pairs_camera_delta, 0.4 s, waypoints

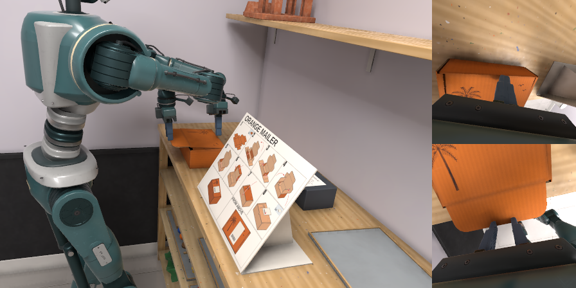R -179 -33 1376, 2 92 40, 28 38 -88, 30. L 10 -46 1445, 2 100 3, 30 2 -95, 0. Base. Camera 1408, 8 -93 -37

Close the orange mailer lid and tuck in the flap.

R: position x=+3 y=+2 z=+5 | L: position x=+4 y=+14 z=+10 rotation rx=+0.1 ry=+0.0 rz=+0.0 grip=+1 | base forward=+0 left=+0 turn_left=+0.0
